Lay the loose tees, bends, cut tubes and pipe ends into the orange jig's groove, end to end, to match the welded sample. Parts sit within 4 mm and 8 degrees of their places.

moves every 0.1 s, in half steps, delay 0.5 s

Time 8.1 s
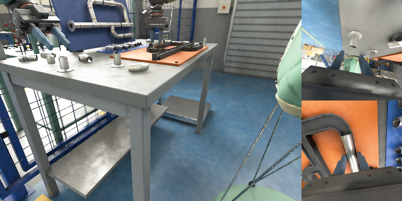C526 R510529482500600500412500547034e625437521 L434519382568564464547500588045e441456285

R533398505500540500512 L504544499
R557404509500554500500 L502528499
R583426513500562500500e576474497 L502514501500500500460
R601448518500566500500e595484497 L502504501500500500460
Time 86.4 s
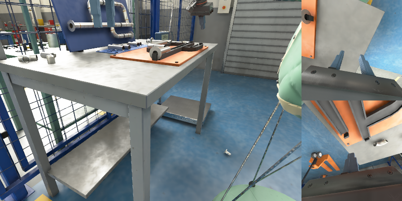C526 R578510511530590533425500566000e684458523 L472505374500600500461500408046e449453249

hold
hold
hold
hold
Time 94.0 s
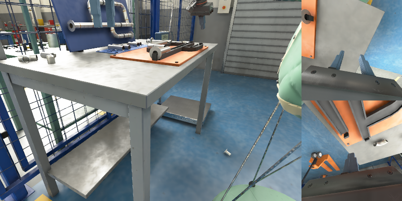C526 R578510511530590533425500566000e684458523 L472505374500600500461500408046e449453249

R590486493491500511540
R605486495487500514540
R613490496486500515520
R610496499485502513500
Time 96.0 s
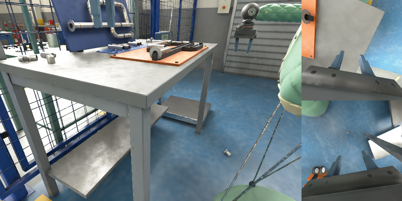C526 R643545514503600503425500566060e760491469 L472505374500600500461500408046e449454250

R514606477501500502500e490496517
R516606477e486496523
R516604475e478480540
R516600475e467466558
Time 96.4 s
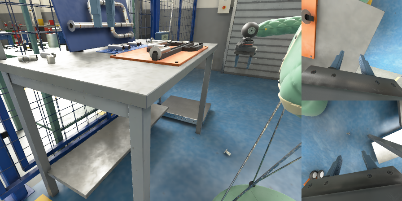C526 R648572511502600501425501567060e762490466 L472505374500600500461500408046e449454250

R516598475e452460572
R517598474e447470574
R517598472
R517596472
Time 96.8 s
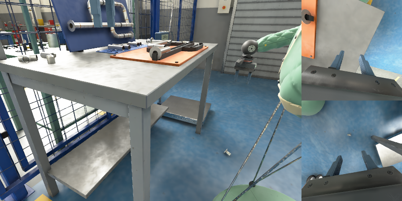C526 R651593507501600501426500567060e761490468 L472505374500600500461500408046e449453250

R517594474
R516596475
R517600474
R517604474
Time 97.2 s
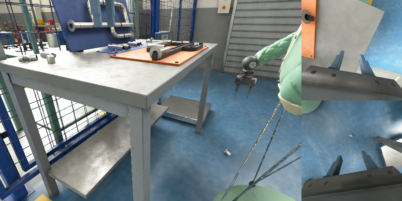C526 R655618501501600501426500567060e749482484 L472505374500600500461500408046e449454250

R518604476
R516606477
R515608479
R512606484
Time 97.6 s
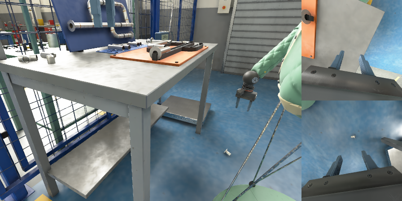C526 R659639496501600501426500567060e728482503 L472505374500600500461500408046e449454250

R509600487
R506580492499500502500e467576495
R503554495e487552491
R503522497500500500500e494524495
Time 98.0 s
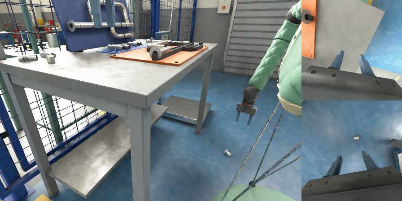C526 R662660492501600501426500567060e710490513 L472505374500600500461500408046e449454250

Re496508499
hold
R500496500
R497504503500492500486
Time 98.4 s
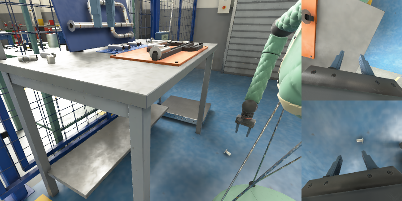C526 R664681489500600500426500567060e698507515 L472505374500600500461500408046e449453250

R495514510500478500500e484516503
R490528515502462499500e481528499
R487542520502446499500e472540498
R483552522500434500500e465550496
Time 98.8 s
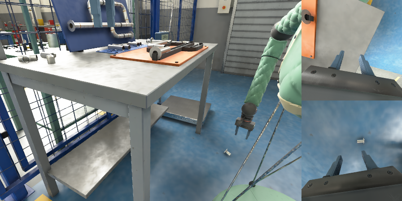C526 R664684489500600500426500567060e698510514 L472505374500600500461500408046e449453249

R484554523500430500500e462548497
R485556521500430500500e461550495
R485556519500430500500e462550492
R490558517500430500500e463554488
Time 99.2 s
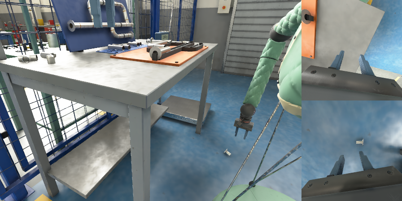C526 R663689491500600500414500550046e694515514 L472505374500600500461500408046e449453250

R490556515501430502500e463554486
R493558510502432499500e460556485
R492560509502432499500e460558483
R494552508500440500500e463552482
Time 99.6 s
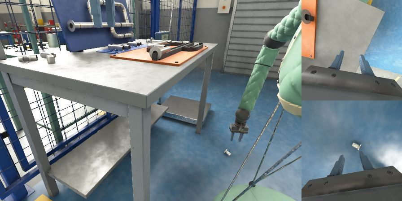C526 R659701496500600500400500502046e687526512 L472505374500600500461500408046e449454250

R499540502500452500500e470542484
R498526501502468499500e478528488
R501510498502486499500
hold
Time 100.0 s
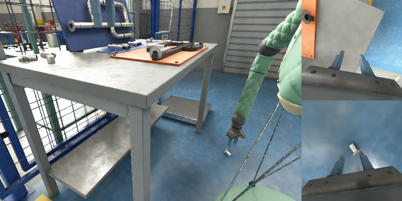C526 R657713499500600500409500459046e682534509 L472505374500600500461500408046e449453250

hold
hold
R498514501e490518493
R498530501500502500500e484534482
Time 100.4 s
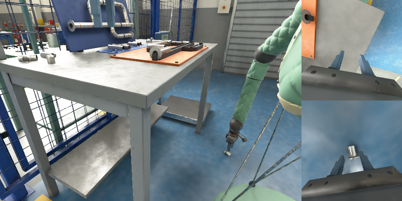C526 R656722500500600500429500430046e677543506 L472505374500600500461500408046e449453250

R498540499e475542478
R499542498e465542479
R499532498e468534484
R501518498e478522490
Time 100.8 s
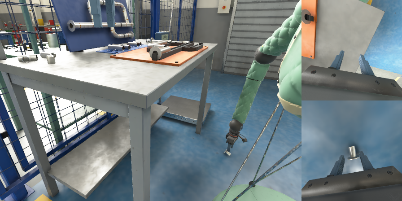C526 R657722500500600500430500428046e677543506 L472505374500600500461500408046e449453250

R502506499e486510496
Re489506499
hold
R499496498500500500460
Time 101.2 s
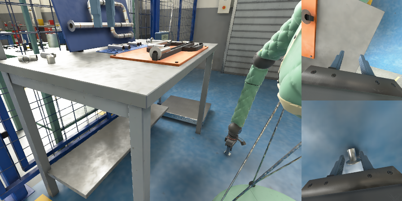C526 R656731500500600500429500429046e673551502 L472505374500600500461500408046e449453250

R499498498500500500460
R500498500500500500460
R502496499500500500469
hold
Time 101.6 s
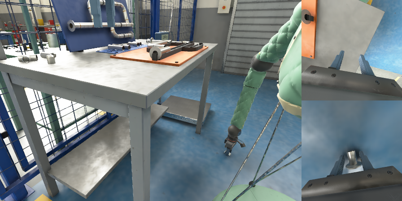C526 R656734500500600500429500429046e672554500 L472505374500600500461500408046e449454250

hold
hold
hold
R500466500
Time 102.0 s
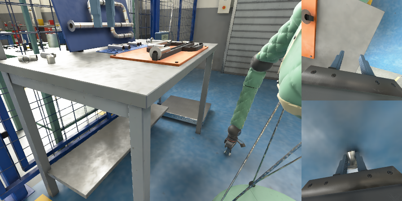C526 R656734500500600500429500429024e671554500 L472505374500600500461500408046e449454250

R500434500
R500404500501504502500
R498390499
R499382502500506500500e550404537
R499380502499506498500
R499380504498508499500
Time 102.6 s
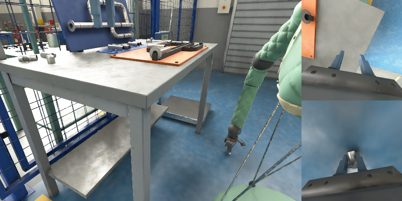C526 R657727500501600500429501429024e676548503 L472505374500600500461500408046e449453250

R499382504498510501500
R497382505498512501500
R496382507498512501500
R494382508498512499500
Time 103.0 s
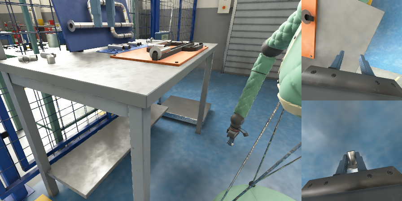C526 R656707501500600501427501432024e687533509 L472505374500600500461500408046e449453249

R496382509499514498500
R496382509499514498500
R496382509498516501500
R493382510498516501500
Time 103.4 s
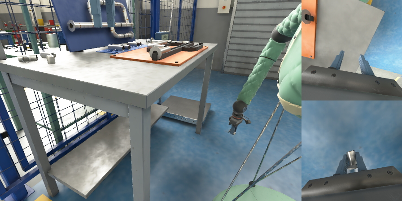C526 R655680502500600499422500438024e703508513 L472505374500600500461500408046e449453250

R493384512498516499500
R493382512498516499500
R493384512498516501500
R493382510498518501500e556454455
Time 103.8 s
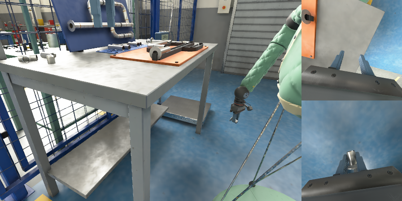C526 R654658504501600499416501445024e713495510 L472505374500600500461500408046e449454250

R491384511498518499500e554462455
R491384511498518499500e553470453
R489384512498518499500
R487384512498518501500
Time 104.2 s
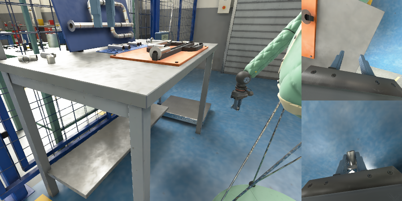C526 R653634506502600497411500455024e728481503 L472505374500600500461500408046e449454249

R486384510498518499500
R486384510498518499500e531488464
R484384509498518499500e528494467
R481384508498520501500e519494474
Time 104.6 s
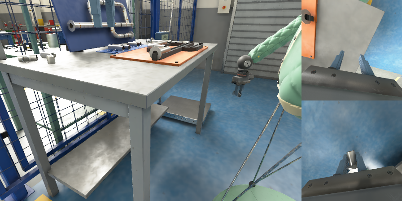C526 R651607509501600495405500469024e744470490 L472505374500600500461500408046e449454250

R481382506498520499500e517498478
R476382505496520499500
R474386505496520499500
R470386505496520501500
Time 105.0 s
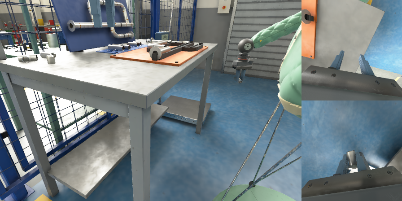C526 R648586511501600494402500480024e750467483 L472505374500600500461500408046e449454250

R465388502496520501500e491510511
R458388500496520501500e483516522
R453392497496520499500e478516531
R446396495494520500500e467514543
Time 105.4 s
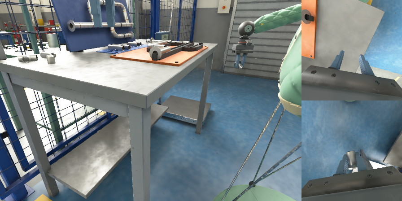C526 R643558513501600491400500497024e755465476 L472505374500600500461500408046e449454250

R440398493494520502500e460516549
R430406489494520502500
R421412486492522502500
R411428482492520502500
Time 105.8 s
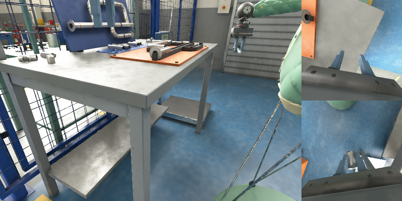C526 R636538513499599489400500509024e755466477 L472505374500600500461500408046e449453250

R403436480493520504500
R395452476493518504500
R390468472491518505500
R389490470493514504500
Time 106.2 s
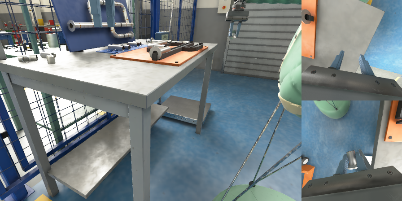C526 R622518511496599485403500524024e748469486 L472505374500600500461500408046e449453250

R387506470493512504500
R396528472493510504500
R407548473493508504500
R436558479
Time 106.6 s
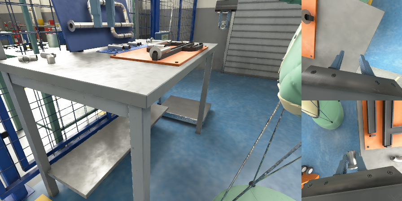C526 R602507507492598480407500538024e732471500 L472505374500600500461500408046e449453250

R465556487499502504500e470510517
R488534493
hold
hold
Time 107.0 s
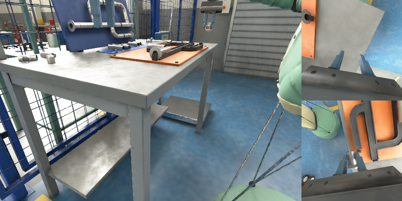C526 R579510500488596475411501546024e713473513 L472505374500600500461500408046e449453250

hold
R502512499
R504526501
R504532501
